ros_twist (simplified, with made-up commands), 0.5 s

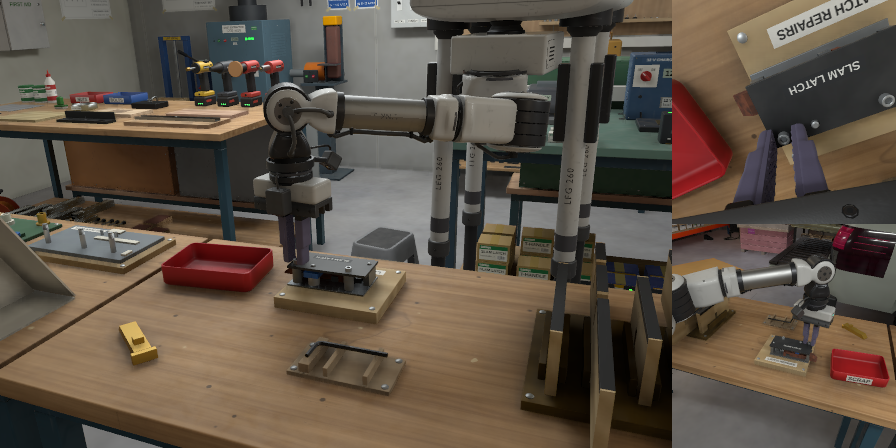R 818 -135 66, 0 0 -100, 2 100 0, 15. Base. Camera 1494 338 404, -81 -48 -33, -50 87 -4

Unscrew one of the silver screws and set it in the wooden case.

twist: {linear: {x: 0.000, y: -0.001, z: 0.000}, angular: {x: 0.02, y: 0.01, z: -0.48}}
gripper: {position: 0.008}
cmd_vel: {linear: {x: 0.000, y: 0.000}, angular: {z: 0.000}}
